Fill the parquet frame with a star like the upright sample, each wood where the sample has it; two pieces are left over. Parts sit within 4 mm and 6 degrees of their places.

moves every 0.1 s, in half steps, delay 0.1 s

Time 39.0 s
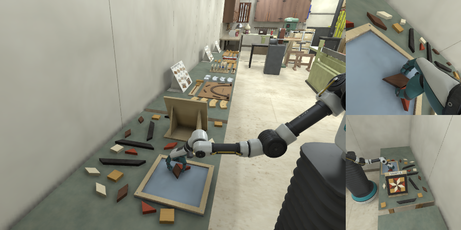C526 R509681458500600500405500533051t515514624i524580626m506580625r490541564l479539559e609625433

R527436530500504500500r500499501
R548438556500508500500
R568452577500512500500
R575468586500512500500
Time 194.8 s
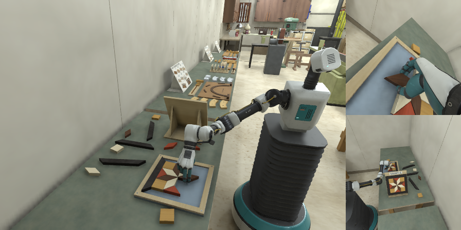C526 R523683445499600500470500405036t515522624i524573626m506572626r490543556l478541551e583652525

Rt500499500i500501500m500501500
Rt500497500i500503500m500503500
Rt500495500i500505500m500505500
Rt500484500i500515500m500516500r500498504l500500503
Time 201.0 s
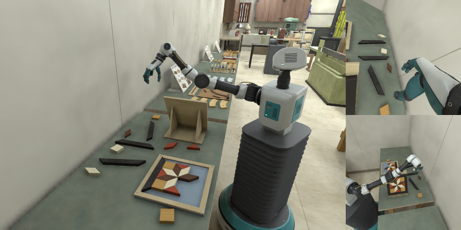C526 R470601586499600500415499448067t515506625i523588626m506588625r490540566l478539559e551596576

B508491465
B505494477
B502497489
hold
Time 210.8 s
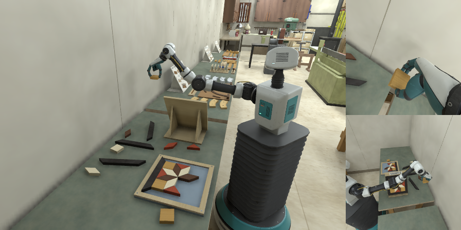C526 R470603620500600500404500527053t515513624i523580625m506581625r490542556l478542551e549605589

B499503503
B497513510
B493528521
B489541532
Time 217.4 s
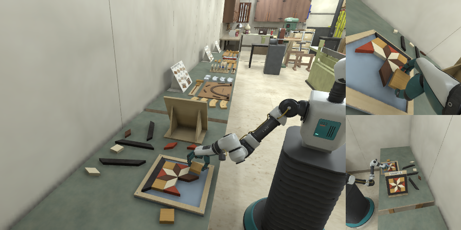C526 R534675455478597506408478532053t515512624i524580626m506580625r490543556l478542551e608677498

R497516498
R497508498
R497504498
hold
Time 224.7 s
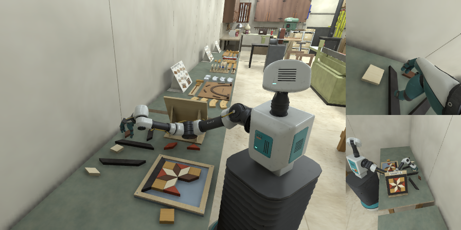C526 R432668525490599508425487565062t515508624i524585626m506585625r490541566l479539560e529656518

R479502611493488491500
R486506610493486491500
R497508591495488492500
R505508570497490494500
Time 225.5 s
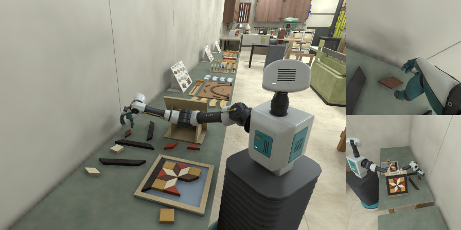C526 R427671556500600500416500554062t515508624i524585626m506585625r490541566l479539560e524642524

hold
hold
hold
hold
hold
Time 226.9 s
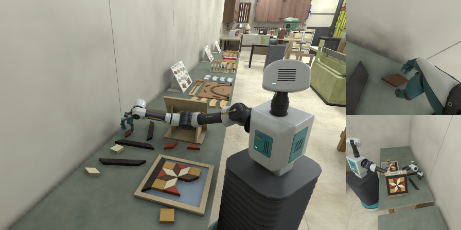C526 R427681556500600500416500554053t515513624i524581626m506580625r490541566l479539560e526645524

R505514499t500502500i500498500m500498500r499500500
R505500499t500499500i500499500m500500501l500501500
Rm500501500r500500501
Rm500501500
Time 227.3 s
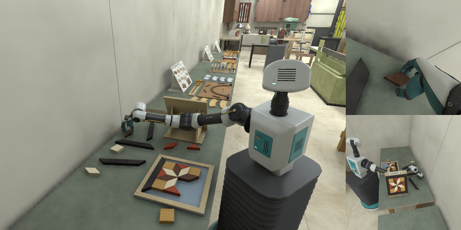C526 R427685556500600500416500554048t515515624i524579626m506578625r490540566l479539559e526647523

hold
Rl500499500
Rt500510500i500495500m500495500
hold
Rt500505500i500495500m500495500
Rt500503500i500494500m500495500
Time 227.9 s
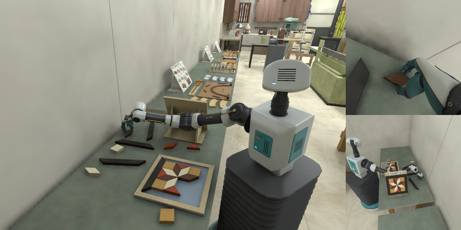C526 R427685556500600500416500554039t515521624i524575626m506575625r490540566l478539560e526647523

Rt500501500i500499500m500499500
Rt501508499i500498499m500498499r500500498l500501499
Rt501514497i499496499m500496498r500500497l501500497
Rt501515497i499494499m500494498r500500497l501501497
Ri499492499m499492498r500500497
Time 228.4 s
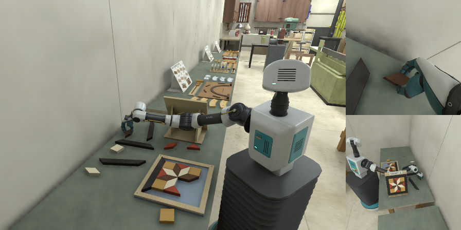C526 R427685556500600500416500554037t515522624i524574625m507574625r490540565l479539558e526647523

Rr500500497l501500498
Rr500500497l500500498
Rt501514497r500500497l500500498
R505488499
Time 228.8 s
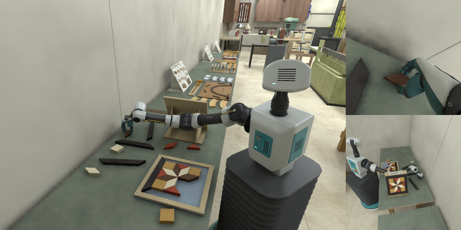C526 R427685556500600500416500554036t515523624i524573625m506573625r490540561l479540555e526647523

R505476499r500501497l500501498
R505458496499498502500
R502442489
R498434468501496503500r499501498l500501498
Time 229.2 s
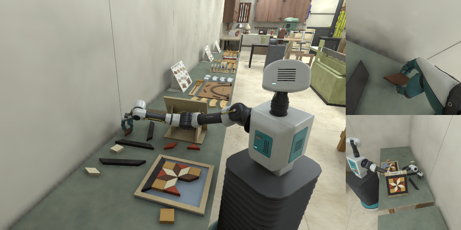C526 R427682556500600500416500554036t515523624i524574625m506573625r490541558l479541553e526646524

R492438435504496505500
R493452405506492506500
R499470391503492506500r500502499
R509486387503490506500
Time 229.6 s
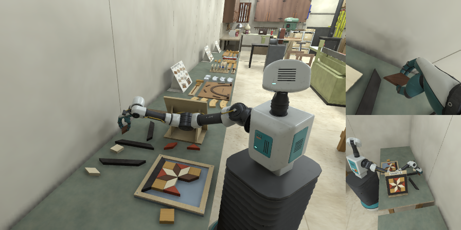C526 R425670542496600502414496550036t515523624i524574625m506573625r490542556l478542551e526646522

R518498387503492506500
R524504389503492506500
R532508391501492505500
R533510401501492505500
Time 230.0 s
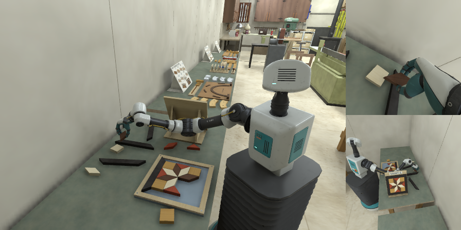C526 R428670520491600504411490545036t515523624i524573625m506573625r490543556l478542551e528654519

R531508423502494504500
R523504449501496503500
R514500473
R506498490
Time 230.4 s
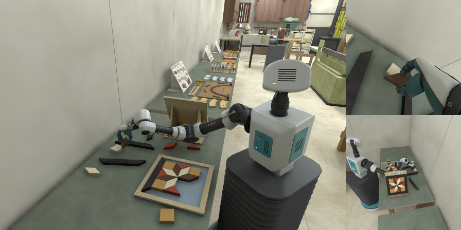C526 R433672506488599505410487542036t515523624i524573625m506573625r490543556l478542551e531662514

hold
hold
Rt500514497m501493499
R503496499
hold
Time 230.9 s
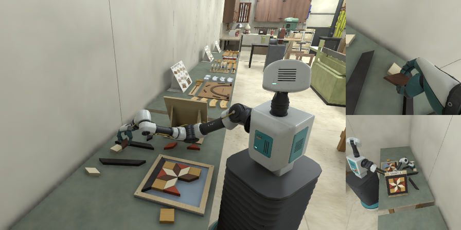C526 R433672506489599505410488542036t515523624i524573625m506573625r490543556l478542551e531663514

R500496500
hold
hold
hold
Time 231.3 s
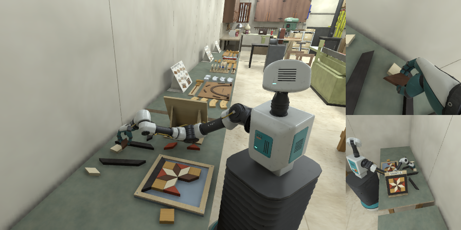C526 R433672506489599505410488542036t514523624i524573625m507574626r490543556l478542551e531662513

hold
B498505502
B494515505
B488525508
B484535511
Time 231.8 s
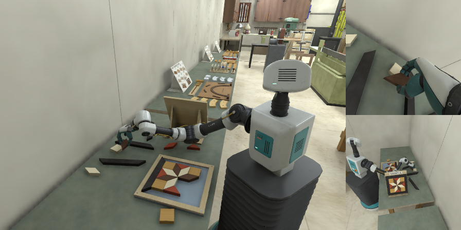C526 R434673503489599504410488542036t514523624i524573625m507574626r490543556l478542551e533663511

B480543514
B477550516
B475554517
R502498501 B474557518
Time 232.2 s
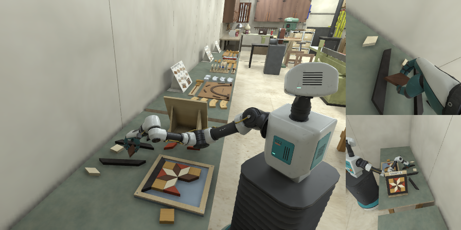C526 R447672488488599505409488538036t514523624i524573625m507574626r490543556l478542551e547663497

B473558519
Rt502514497m499493498 B473557519
B474554518
B476550516
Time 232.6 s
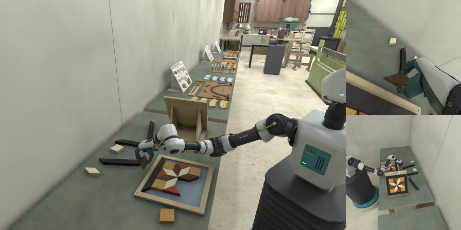C526 R467672463488599504407488533036t514523624i524573625m507574626r490543556l478542551e566663478

B481542513
B484535511
B488525509
B493514505
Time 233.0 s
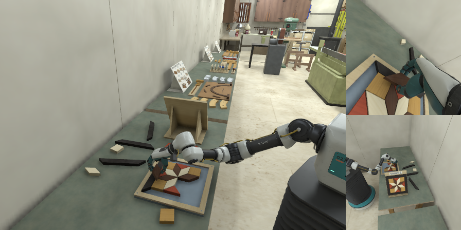C526 R485672444488599503405487529036t515523624i524573626m506573626r490543556l478542551e582662464

hold
hold
hold
hold
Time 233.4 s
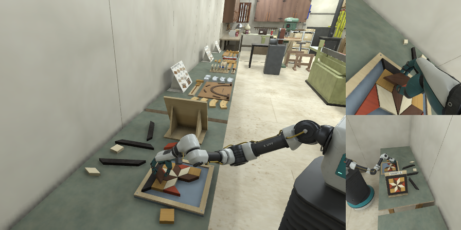C526 R489673440488599503405488528036t515523624i524573626m506573626r490543556l478542551e585662462

hold
hold
hold
hold
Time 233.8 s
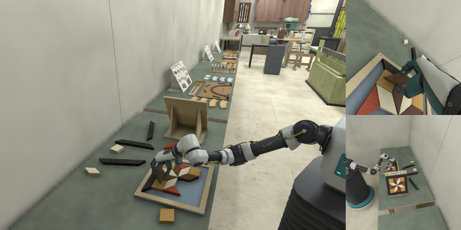C526 R490672439488599503405487528036t515523624i524573626m506573626r490543556l478542551e585663462

R512492495501500503500
R527486490501500505500
R547486484502502508500
R563488479505502512500
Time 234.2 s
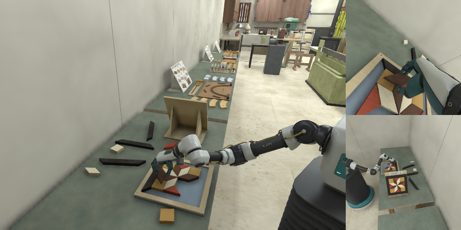C526 R491672439486599504405486528036t515523624i524573626m506573626r490543556l478542551e586663463

R582496472505502515500
R595500465506504517500
R587504467505504515500
R568506475505502512500
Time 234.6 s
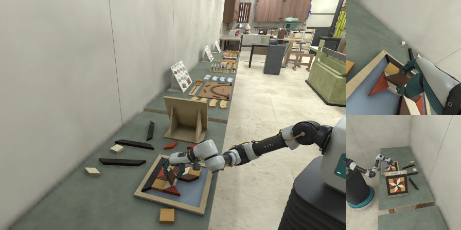C526 R503671435478597507407477529036t515523624i524573626m506573626r490543556l478542551e594669469

R539504486
R520502493
R506498497500500500500
hold
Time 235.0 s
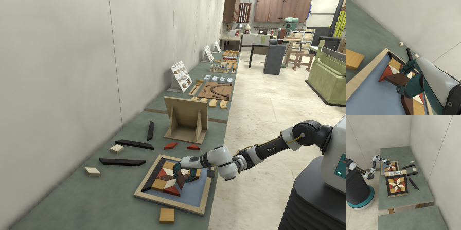C526 R515672431471595509409470530036t515523624i524573626m506573626r490543556l478542551e600674468

hold
hold
hold
R503506499502500501500
R503518499503498502500
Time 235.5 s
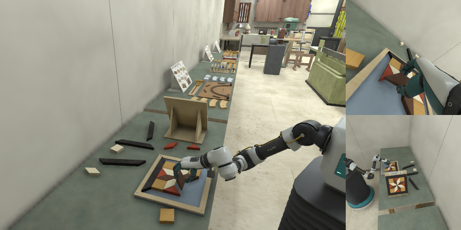C526 R515673431471595509409470530036t515523624i524573626m506573626r490543556l478542551e601675468

R503528499
R500528500
R498524499
R496516500
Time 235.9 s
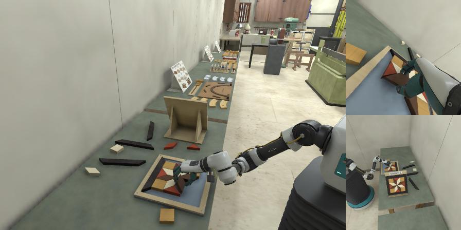C526 R514678431471595510409469528036t515523624i524573626m506573626r490543556l478542551e603677468

R496508500
R496504500
hold
hold
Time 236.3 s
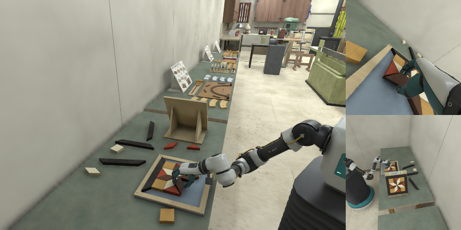C526 R513681431471595510409469528036t515523624i524573626m506573626r490543556l478542551e604678467

hold
Rt501510498i500494499m500494498
Rt500503500i500498500m500498500
Rt500499500i500501500m500501500
Rt500497500i500504500m500504500
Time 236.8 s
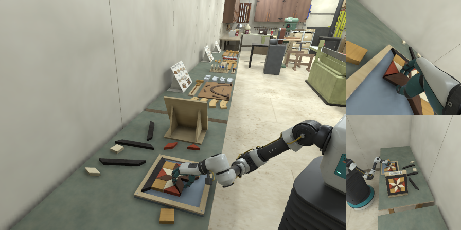C526 R513681431471595510409469528037t515521625i524574626m506574626r490543556l478542551e604678467

Rt500497500i500505500m500505500
hold
Rt500497500i500501500m500501500r500498504l500499503
Ri500499500m500499500
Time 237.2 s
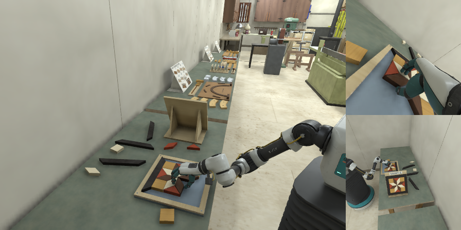C526 R513681431471595510409469528045t515519625i524578626m507578626r490543556l478542551e604678467

Rr500498507l501498506
R501496498r500500504
R498496499r500500504l500500503
R495496501l500500502
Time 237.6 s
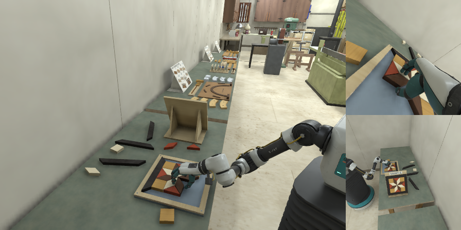C526 R513681430471595510409469528046t515517624i524577626m506577626r490541563l479539557e604678467

R494494503r500500502
R496488502
R501480498r500499501l501500501
R503472499r500499501
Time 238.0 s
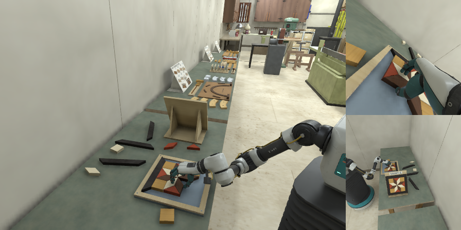C526 R511680431471595510409469528046t515517624i524577626m506577626r490541565l478539559e603677467

R499464502
R482458515499494497500
R460454528499488495500
R438456547499480495500
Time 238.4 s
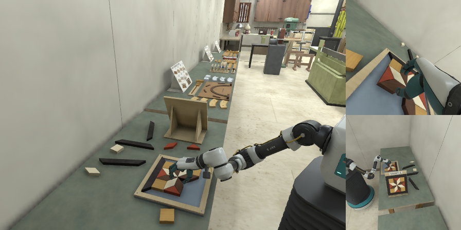C526 R509674433471595510408470526046t515517624i524577626m506577626r490540566l479539559e600673469

R422462558498474492500
R414470570497468489500
R415476577497466489500
R423482580497464489500
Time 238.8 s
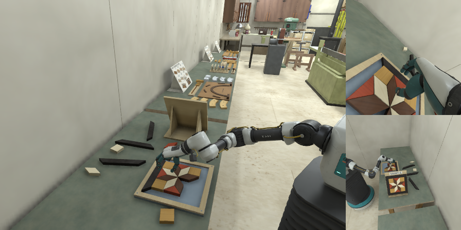C526 R494668444477597504403477509046t515517624i524577626m506577626r490540566l479539559e592650487

R433488579497464489500
R444496579500462488500
R458502580502462489500
R475506578502460489500
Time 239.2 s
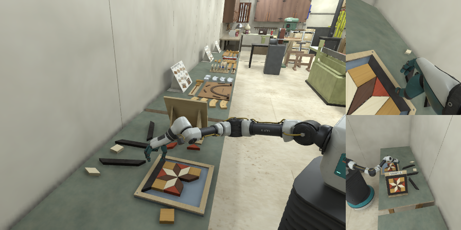C526 R482666458484599499402484488046t515517624i524577626m506577626r490540566l479539559e588637490

R489504577503460488500
R507506571504460489500
R521510566504460489500
R533510559506464490500
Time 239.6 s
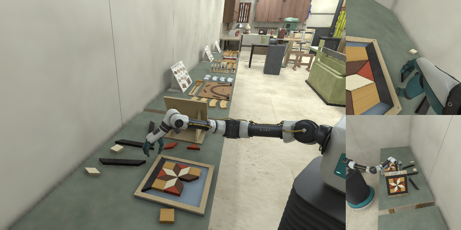C526 R479669475494600497409494459046t515517624i524577626m506577626r490540566l479539559e583636484

R535508544505472491500
R529506526505482496500
R518500513
hold
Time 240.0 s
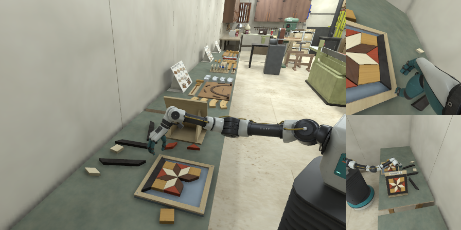C526 R484671483499600499417499444046t515517624i524577626m506577626r490540566l479539559e581633482

R509496501500500500500
hold
hold
hold
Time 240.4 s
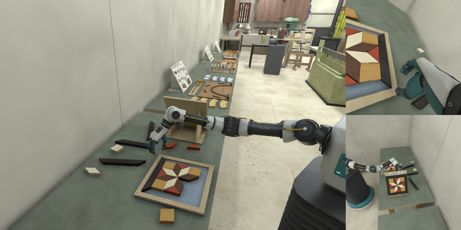C526 R484671483500600500417499444046t515517624i524577626m506577626r490540566l479539559e581633483

hold
hold
R508494498
hold
R508496498
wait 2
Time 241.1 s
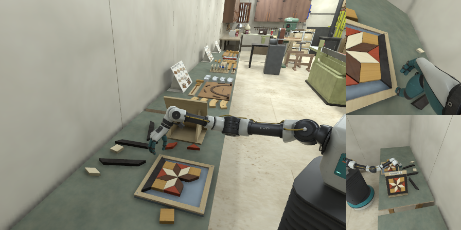C526 R484671483500600500417499444046t515517624i524577626m506577626r490540566l479539559e582632484

hold
B501499500
B505494502
B512486506
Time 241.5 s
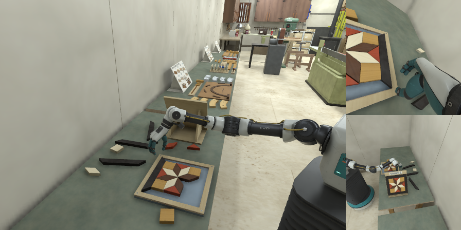C526 R484671483500600500417499444046t515517624i524577626m506577626r490540566l479539559e582632484

B520476509
B527468512
R497502498 B533461515
B538456518
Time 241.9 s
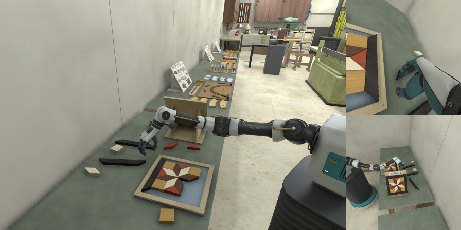C526 R468671480499600499419499441046t515517624i524577626m506577626r490540566l479539559e568633483

B541452519
B543449520
B544448520
B543451519
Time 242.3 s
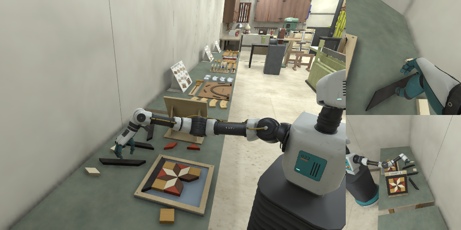C526 R437671471500600500423499437046t515517624i524577626m506577626r490540566l479539559e538632481

B540454518
B536458517
B531464514
R511494502500500500500 B524472511
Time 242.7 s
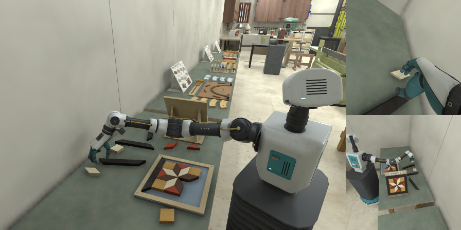C526 R409671462500600500426500433046t515517624i524577626m506577626r490540566l479539559e509632478

R512492500 B517480508
B509489505
hold
R515494502
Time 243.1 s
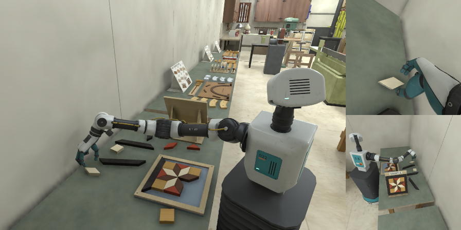C526 R398671458500600500428500431046t515517624i524577626m506577626r490540566l479539559e495632475

hold
hold
hold
hold
